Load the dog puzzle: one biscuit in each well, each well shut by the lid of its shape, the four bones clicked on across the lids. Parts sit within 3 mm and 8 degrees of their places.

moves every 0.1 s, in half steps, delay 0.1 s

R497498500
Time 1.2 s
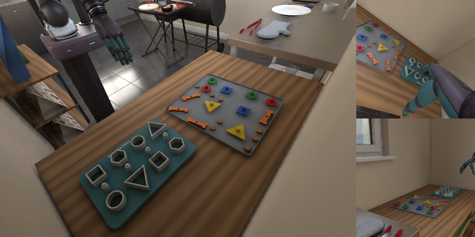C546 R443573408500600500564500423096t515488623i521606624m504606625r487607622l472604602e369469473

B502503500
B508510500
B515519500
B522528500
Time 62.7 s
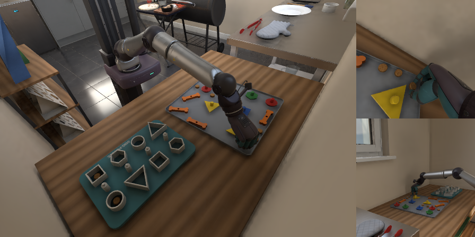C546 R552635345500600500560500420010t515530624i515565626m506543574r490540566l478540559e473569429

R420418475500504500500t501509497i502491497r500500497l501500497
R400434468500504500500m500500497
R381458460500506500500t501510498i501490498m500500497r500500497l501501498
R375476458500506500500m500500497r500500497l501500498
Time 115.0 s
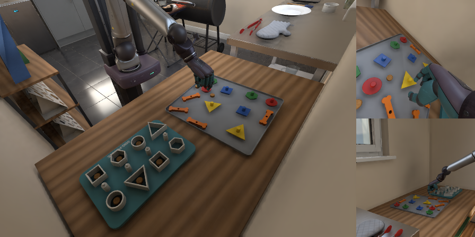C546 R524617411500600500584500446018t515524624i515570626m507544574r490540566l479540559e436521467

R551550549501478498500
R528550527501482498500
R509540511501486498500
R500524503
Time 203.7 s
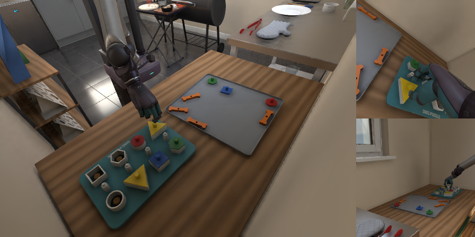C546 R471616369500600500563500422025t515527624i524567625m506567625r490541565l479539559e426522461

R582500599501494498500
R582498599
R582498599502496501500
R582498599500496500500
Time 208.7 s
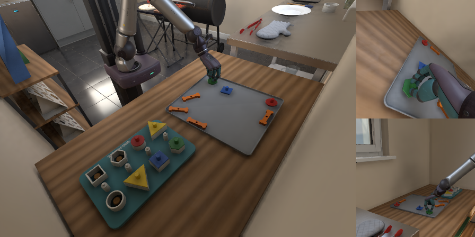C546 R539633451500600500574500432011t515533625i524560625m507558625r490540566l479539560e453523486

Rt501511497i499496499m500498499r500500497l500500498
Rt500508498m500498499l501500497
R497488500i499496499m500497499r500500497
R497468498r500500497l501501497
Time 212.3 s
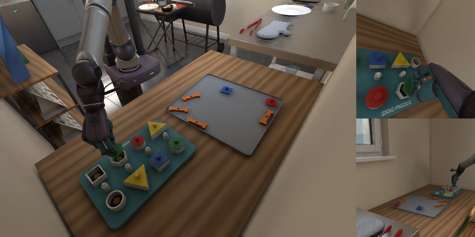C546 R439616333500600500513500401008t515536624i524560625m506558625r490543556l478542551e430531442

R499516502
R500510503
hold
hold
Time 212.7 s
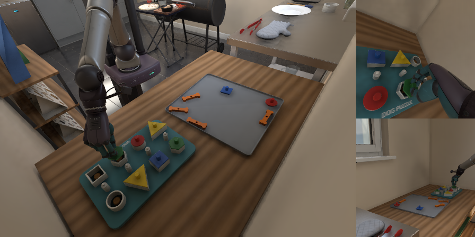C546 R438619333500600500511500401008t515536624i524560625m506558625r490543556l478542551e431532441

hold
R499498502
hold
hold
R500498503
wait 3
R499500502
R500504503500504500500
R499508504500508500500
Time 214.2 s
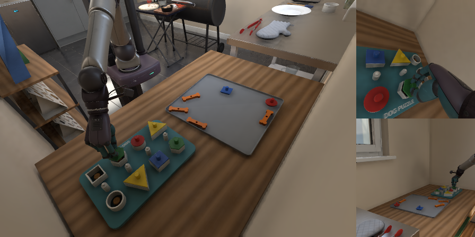C546 R438621333500600500506500400008t515536624i524560625m506558625r490543556l478542551e433532441

R499512502
R499512502
R499512502
R499510502
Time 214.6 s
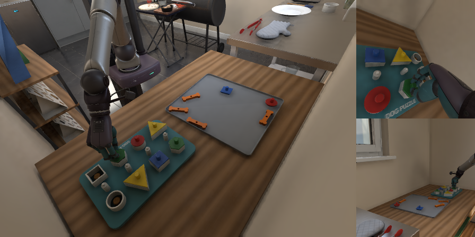C546 R438624333500600500504500400008t515536624i524560625m506558625r490543556l478542551e434533440

R499506502
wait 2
Rt501505499i499497499m500498499
Rt500499500i500500501m500500501
R499498502t500498500i500502500m500502500
R500494503t500496500i500504500m500504500
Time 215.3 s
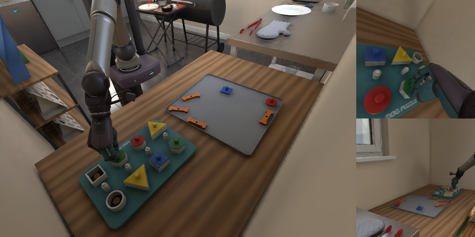C546 R438625333500600500504500400010t515534624i524560626m506558625r490543556l478542551e434534440

R504476505t500494500i500507499m500508500r500499502l500499501
R514458512498498499500t500494500r500496504l501498505
R537450534498494499500i500503500r500499505l500499504
R564458555500492500500r500499503l501498504
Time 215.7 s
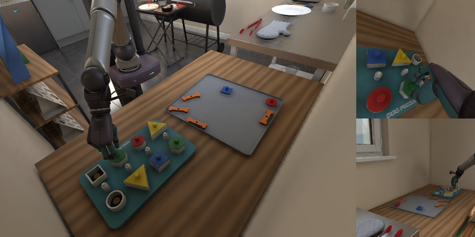C546 R440621334500600500505500400023t515528624i524567625m506566625r490541559l478540553e434532441

R588472572500490500500r500501504l500499504
R598486579500490500500l501499504
R602494584500490500500r500501503l500501503
R604496586500490500500r500500502l501500502
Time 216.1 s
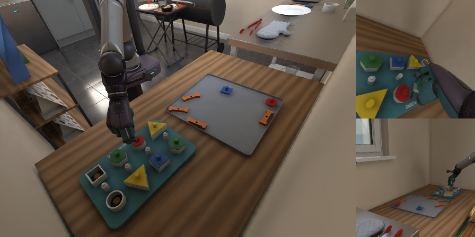C546 R455616347500600499511499401025t515527624i524567625m506566625r490541563l479539558e438527452

R602498587503490500500l500500501
R602498584503490500500r500499501
R602500584500490500500r500499501
R602498584500490500500
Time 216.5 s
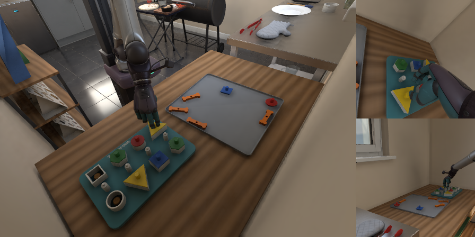C546 R474616363500600500517500401025t515527624i524567625m506566625r490541565l478539559e442524463

R602500584500490500500r500499501
R602498584500490500500
R602500584500490500500
R602498584500490500500
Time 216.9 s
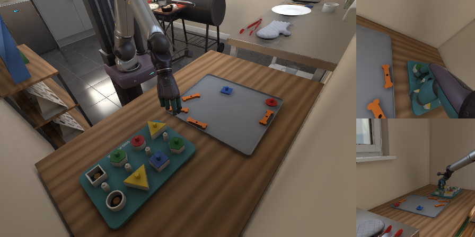C546 R490616376500600500522500403025t515527624i524567625m506566625r490540566l478539559e446523472

R602500584500490500500
R602500584500490500500
R602498584501490498500
R602498584501490498500
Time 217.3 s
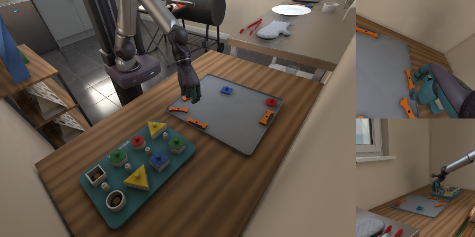C546 R511616393500600499529499404025t515527624i524567625m506566625r490540566l478539559e451523479

R602498584501490498500
R601500586502490501500
R602498584500490500500
R602500584500490500500
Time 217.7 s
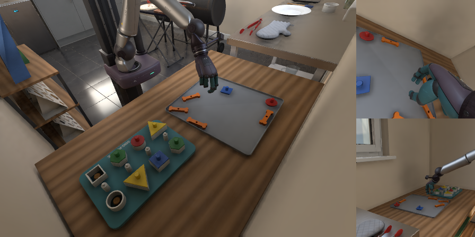C546 R528616407500600500534500406025t515527624i524567625m506566625r490540566l478539559e456525485

R600506583500490500500
R595516580500490500500
R579534565501490498500
R557548550501490498500
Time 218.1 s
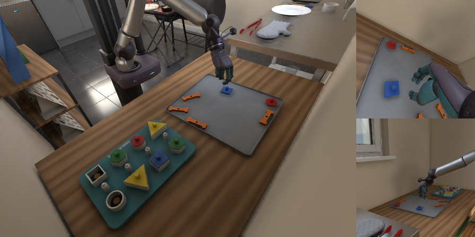C546 R548618423500600500541500409025t515527624i524567625m506566625r490540566l478539559e464529489

R532548528501492498500
R511538513500494500500
R500522503
R497512500
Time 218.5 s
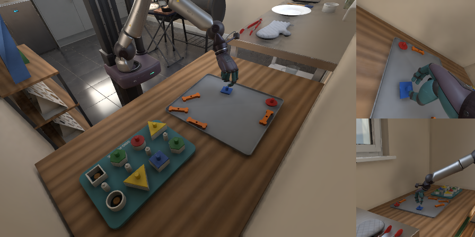C546 R554626428500600500545500411025t515527624i524567625m506566625r490540566l478539559e471533491

R497504500
hold
hold
hold
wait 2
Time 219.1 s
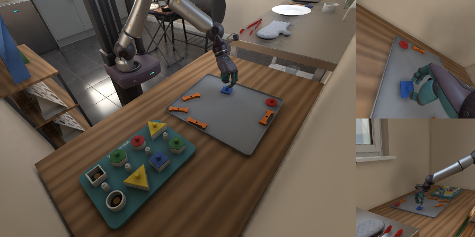C546 R554627428500600500545500411025t515527624i524567625m506566625r490540566l478539559e471534491

hold
R497498498
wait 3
R497514500
R497528500
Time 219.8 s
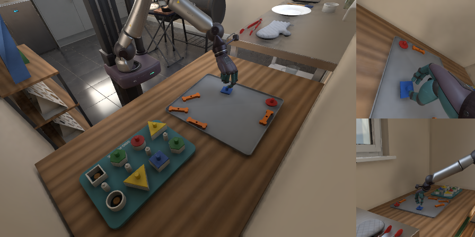C546 R554627428500600500545500411025t515527624i524567625m506566625r490540566l478539559e471534491

R497534500500498500500
R497528500
R497516500
hold
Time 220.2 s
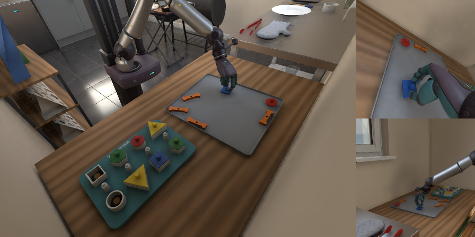C546 R554633428500600500546500411025t515527624i524567625m506566625r490540566l478539559e474535491

hold
hold
Rt500504500i500496500m500495500
hold
Rt500504500i500495500
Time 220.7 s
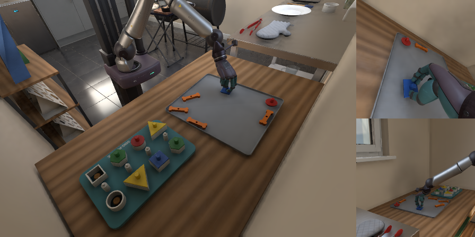C546 R554634428500600500546500411021t515529624i524565625m506564625r490540566l478539559e474536491

Rt500504500i500495500m500495500
Ri500495500m500495500
Rt500503500i500495500m500495500
Ri500497500m500495500
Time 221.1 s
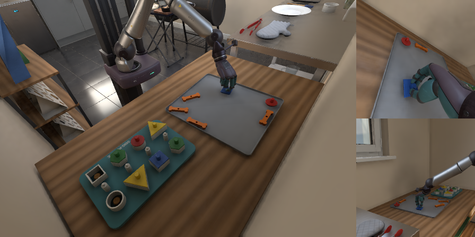C546 R554634428500600500546500411011t515532624i524559626m506558625r490540566l478539559e474536491

Rt500499500i500501500m500497500
Rt501505499i499498499m500499499
Rt501510497i499496498m500498498r500500497l501501498
Rt501508498i500496499m500499499
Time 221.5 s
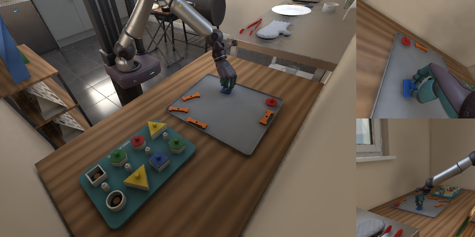C546 R554634428500600500546500411010t515532624i523559625m506557625r490540566l478539559e474536491

Rm500497499r500500497l501500497
R497488500t501507498i499495499m500497498r500500497l500500498
R496466499t501508498m500496498r500500497l500500498
R487440491r500500497l500500498
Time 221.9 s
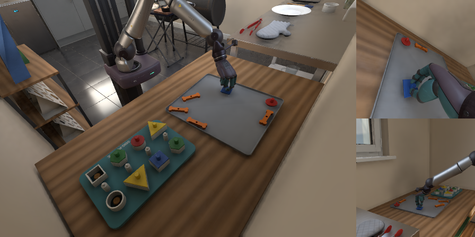C546 R554633428500600500546500411009t515534624i524558626m507556625r490540562l479540556e474536491

R471416479501502498500i499494498r500500497l501501498
R449412461t501509498l501501498
R426424442500504500500r500501497l500501498
R410446426500504500500l500500498
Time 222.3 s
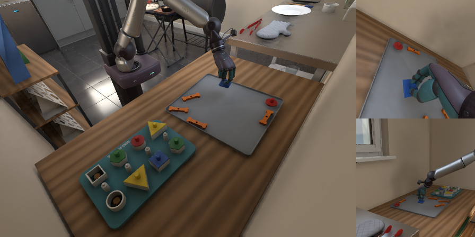C546 R548619424501600500545500411008t515534624i524558626m507556625r490540559l479540554e466530489

R401466418500506500500t501509497l500500498
R395480416500506500500m499496499r499501499l500501498
R394490415
R394496415499504502500t501510497r500502499
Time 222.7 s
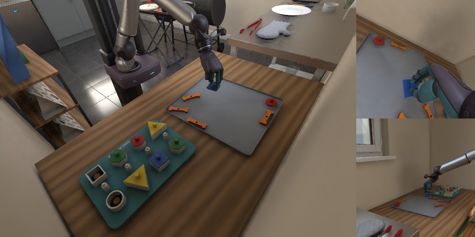C546 R531613409500600500542500409008t515534624i524558626m506556625r490541557l478541551e455525484

R395498413500506500500
R395498413500506500500t501510497i498493497
R394498415500506500500t502510497i498492497
R394498415
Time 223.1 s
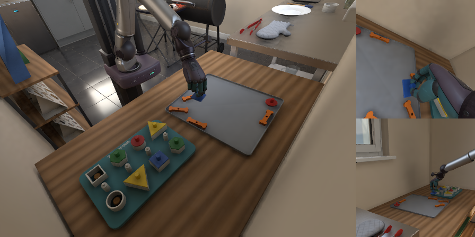C546 R512613393500600501539500408007t514535624i524559626m506554625r490543556l478542551e448522479

R394498415498504499500r499501500
R394498415498506499500
R394498415
R394498415500506500500
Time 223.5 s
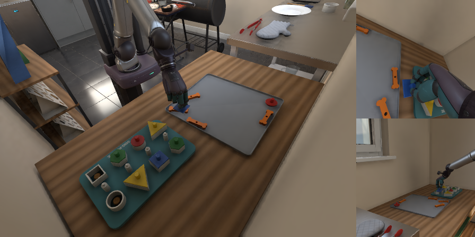C546 R496613379500600500537500407007t514535624i524558626m506554625r490543556l478542551e443522472

R395500413
R396498414500504500500
R394500415500506500500
R395498416
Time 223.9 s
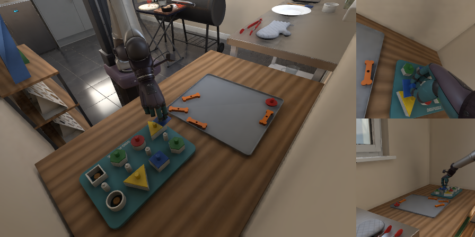C546 R475613361500600500534500406007t514535624i524558626m506554625r490543556l478542551e439523463

R394498415498506499500
R394498415
R395500416498506499500
R395500416e475530435
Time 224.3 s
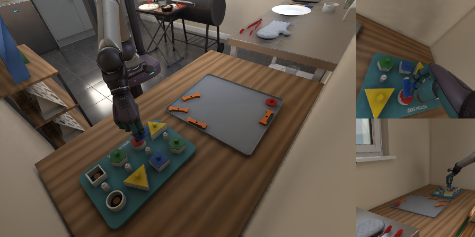C546 R457613346500600500531500405007t514535624i524558626m506554625r490543556l478542551e433526453

R395498416500506500500t504510497i498491497m500499499e474536433
R395498416
R395500416500506500500
R402504421
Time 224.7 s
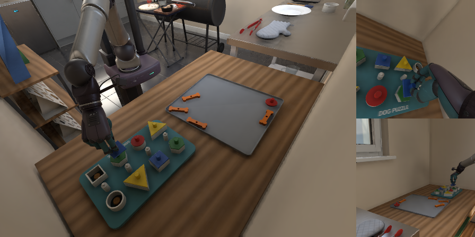C546 R441613332500600501528500404007t515535624i524559626m506554624r490543556l478542551e428532440

R415510433497506500500
R439518452
R464524472497504500500
R484524488
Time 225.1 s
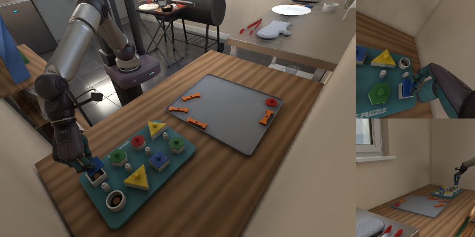C546 R424615318500600500525500403007t515535624i524559626m506554624r490543556l478542551e422540430

R494520498500502500500
R499514502
R499508502
R500504503
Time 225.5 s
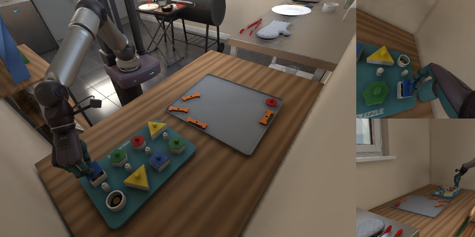C546 R423619317500600500524500403007t515535624i524559626m506554624r490543556l478542551e421542427

hold
hold
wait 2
Ri498490496m501500500
hold
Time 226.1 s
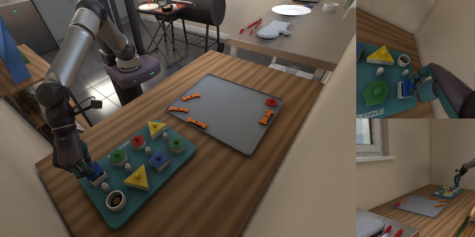C546 R423620317500600500524500403007t515535624i524559626m506554624r490543556l478542551e421543427

R502498504
hold
hold
hold
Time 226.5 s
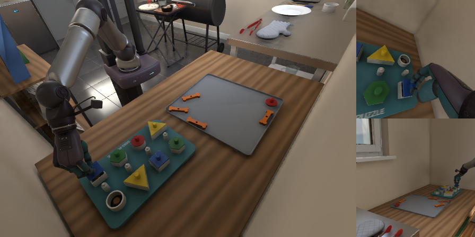C546 R423620317500600500524500403007t515535624i524559625m507555624r490543556l478542551e421542427

hold
R499502502
R499506502
R497510500
R497510500
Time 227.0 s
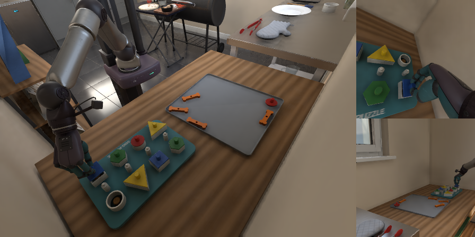C546 R423620317500600500524500403007t515535624i524559625m507555624r490543556l478542551e421543427

R499512502
R499512502
R500512503
R499510502
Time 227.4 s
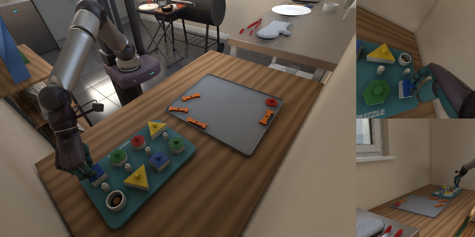C546 R423623317500600500524500403007t515535624i524559625m507555624r490543556l478542551e421543426

R500510503
R500510503
hold
R500504503500498500500
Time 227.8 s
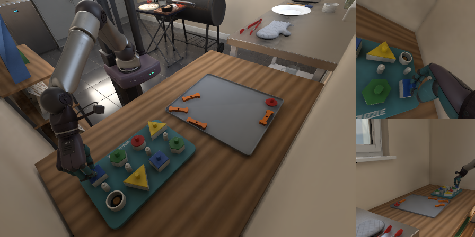C546 R423625317500600500524500403007t515535624i524558625m507555624r490543556l478542551e421544426

hold
R499498502500500500500m500501501
R500498503
hold
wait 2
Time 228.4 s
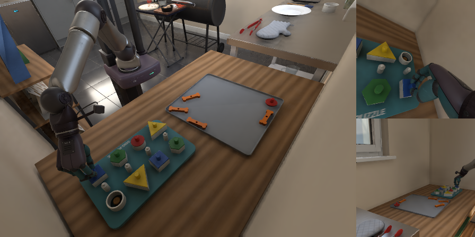C546 R423625317500600500524500403007t514535624i524558625m506555625r490543556l478542551e420544426

hold
hold
Rt501510497i498493498m499496498
R500502503
hold
R499504502
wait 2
R499502502t502507498i499495499m500498499
R499500502t500502500i500499500m500499500
R500498503t500499500i500501500m500501500
R500492503t500497500i500503500m500504500
R504476505500496500500t500495500i500506500m500507500
R515458510500494500500t501481500i501519499m500519500r500500503l500499501
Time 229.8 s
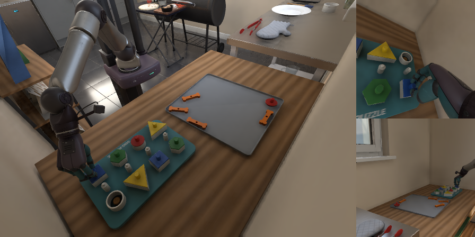C546 R423624317500600500524500403011t514532624i524561626m506557624r490543556l478542551e420544426

R544452524500492500500t501474500i500526499m500526501r500498506l500498505
R575456539500490500500t501479500i499521500m500524501r501496505l500499504
R601472552500488500500t501489500r500498505l501499506
R612484557500486500500r500500503
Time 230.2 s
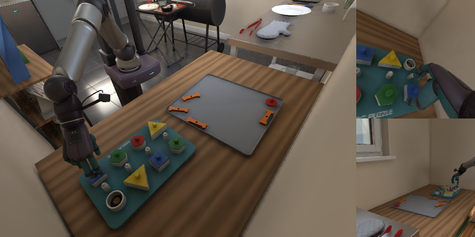C546 R432617322500600500530500405062t515508624i524586626m506584626r490540562l478540555e423540430

R618494559500486500500m501502500r500501503l501499504
R618498559500486500500i500499500r500500502l500500502
R615498559500486500500
R615498559500486500500r500499501l500500501
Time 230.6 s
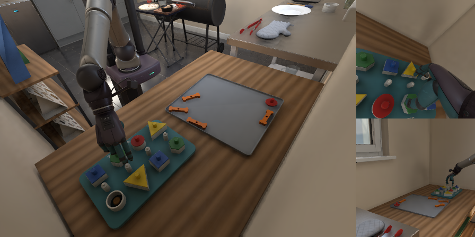C546 R453616332500600500538500407065t515507624i523587626m507587626r490541565l479539559e429534438

R615498559500488500500
R616498560500488500500
R615498559500486500500
R615498559500486500500
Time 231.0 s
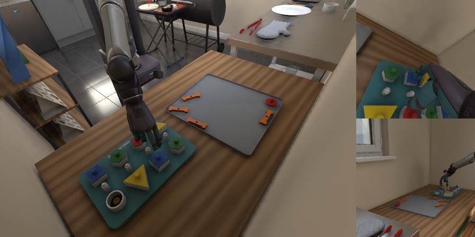C546 R474616343500600500545500411065t515507624i523587626m507587626r490540566l479539560e436531444

R616498558500486500500
R616498558500486500500
R616500558500486500500
R615500559501488498500
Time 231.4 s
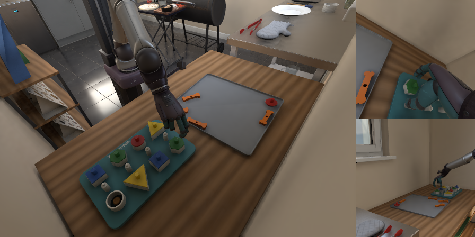C546 R495616353500600500553500415065t515507624i523587626m507587626r490540566l479539560e443530449

R615498559501488498500
R615498559500486500500
R616498558500486500500
R616500558500486500500
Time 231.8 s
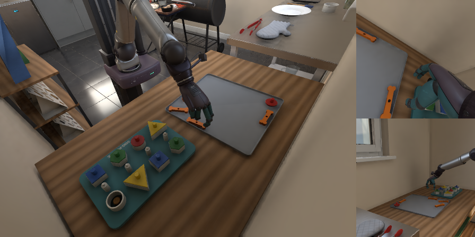C546 R516616364500600500560500420065t515507624i523587626m507587626r490540566l479539560e451531453

R613498558500486500500
R613498558500486500500
R613498558498488499500
R615498559500488497500
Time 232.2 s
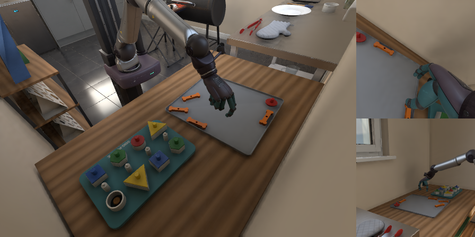C546 R537616374499600500566500425065t515507624i523587626m507587626r490540566l479539560e460534455

R615500559501488498500
R613500558501486498500e561540511
R614498557500486500500
R613498558498486499500
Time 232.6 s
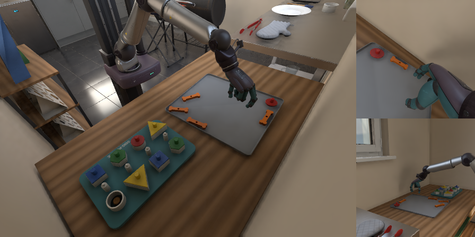C546 R558616385500600501572500430065t515507624i523587626m507587626r490540566l479539560e470540457

R613498558498486499500
R613500558501486498500
R613506558501488498500
R608516555501488498500
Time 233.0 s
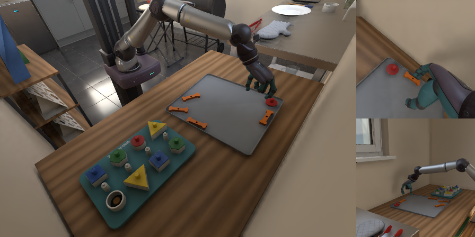C546 R579616395500600500578500437065t515507624i523587626m507587626r490540566l479539560e481550459

R590534546498486499500
R565546533498486499500
R535548520500490500500
R514538508501492498500
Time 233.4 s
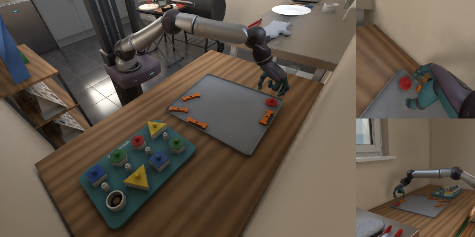C546 R594623403500600500582500443065t515507624i523587626m507587626r490540566l479539560e491564458

R502524501
hold
R497502500
hold
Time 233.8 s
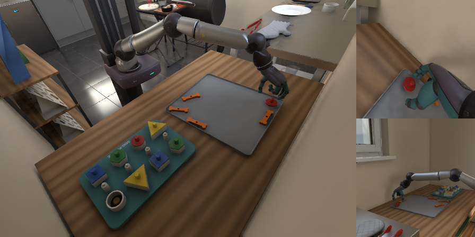C546 R596627404500600500584500446065t515507624i523587626m507587626r490540566l479539560e492567457

hold
hold
hold
R494498498
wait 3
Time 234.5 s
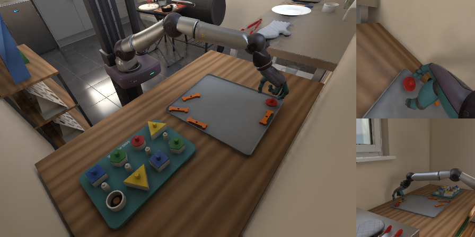C546 R595627404500600500584500446065t515507624i523587626m507587626r490540566l479539560e492567457

R496514502
R496528502
R497534500
R497528500
